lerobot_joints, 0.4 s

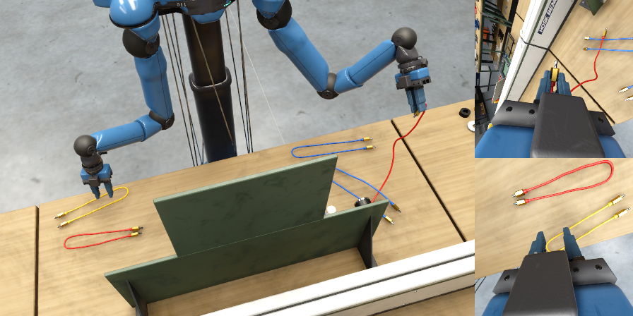R joints 59 -4 122 12 -108 -44, 298 -491 132, 25 -4 -97, -17 -98 0, 38. L joints 62 29 118 41 -111 -101, 435 594 390, 72 6 -69, -63 -37 -69, 16. Torso joints 833. Base. Camera 1206 -140 1473, -57 10 -82, 24 97 -6
{"right_j1.pos": 58.8, "right_j2.pos": -3.9, "right_j3.pos": 121.7, "right_j4.pos": 11.9, "right_j5.pos": -107.6, "right_j6.pos": -44.2, "right_grip.pos": 40, "left_j1.pos": 62.2, "left_j2.pos": 29.2, "left_j3.pos": 117.5, "left_j4.pos": 41.2, "left_j5.pos": -111.3, "left_j6.pos": -101.2, "left_grip.pos": 16, "t1.pos": 833.1, "forward.pos": 0.0, "left.pos": 0.0, "turn_left.pos": 0.0}

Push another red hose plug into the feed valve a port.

{"right_j1.pos": 58.8, "right_j2.pos": -3.8, "right_j3.pos": 121.6, "right_j4.pos": 11.9, "right_j5.pos": -107.6, "right_j6.pos": -44.2, "right_grip.pos": 40, "left_j1.pos": 70.6, "left_j2.pos": 35.4, "left_j3.pos": 114.8, "left_j4.pos": 43.9, "left_j5.pos": -110.7, "left_j6.pos": -94.8, "left_grip.pos": 0, "t1.pos": 833.1, "forward.pos": 0.0, "left.pos": 0.0, "turn_left.pos": 0.0}
